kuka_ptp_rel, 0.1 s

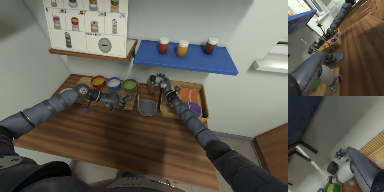R joints 31 9 -42 58 26 11 91, 696 9 160, 40 91 1, 91 -40 0, 68, tips 15 6 124, 23 88 125, 6 89 125, -10 40 66, -21 39 59. L joints 25 59 -44 102 98 -51 -57, 458 218 113, 6 -17 -98, -29 94 -18, 40, tips 15 -20 125, 21 -75 125, 4 -75 125, -13 -75 122, -28 -77 109. Torso joints 793. Base. Head 8 52. Camera 125 11 697, 61 9 -79, 14 -99 0

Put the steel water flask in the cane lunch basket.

R: PTP_REL {A1 0.89, A2 -0.95, A3 -0.60, A4 -2.22, A5 0.08, A6 1.79, A7 0.41}
R: GRIP(66.3)
R: SET_thumb({thumb_x -0.1, thumb_y 1.2, thumb_z 0.0})
R: SET_index({index_x 0.0, index_y -1.2, index_z 0.0})
L: GRIP(40.3)
